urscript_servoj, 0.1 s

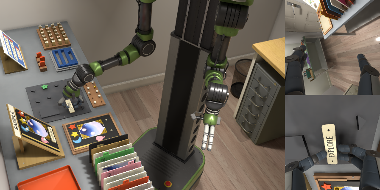R joints 22 -10 94 -8 -41 -168, 440 -379 2, 5 -3 -100, -87 49 -6, 25, tips 0 -21 130, 12 21 131, -12 20 130. L joints 26 -18 138 0 -110 -1, 404 374 240, 69 32 -65, -59 -28 -76, 126, tips 0 75 145, 12 -74 147, -12 -74 147. Torso joints 740. Base. Camera 1414 688 1434, -62 -40 -68, -60 80 8
servoj([0.3852, -0.1743, 1.6393, -0.1427, -0.7115, -2.9370]) # right
rq_move(205) # right
set_thumb([0.000, -0.021, 0.130]) # right
set_index([0.012, 0.021, 0.131]) # right
set_middle([-0.012, 0.020, 0.130]) # right
servoj([0.4492, -0.3214, 2.4093, 0.0060, -1.9226, -0.0122]) # left
rq_move(0) # left
set_thumb([0.000, 0.075, 0.145]) # left
set_index([0.012, -0.074, 0.147]) # left
set_middle([-0.012, -0.074, 0.147]) # left
set_torso([0.740])
set_base([0.000, 0.000, 0.0000])

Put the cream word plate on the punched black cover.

rq_move(203) # right
set_thumb([0.000, -0.022, 0.130]) # right
set_index([0.012, 0.020, 0.130]) # right
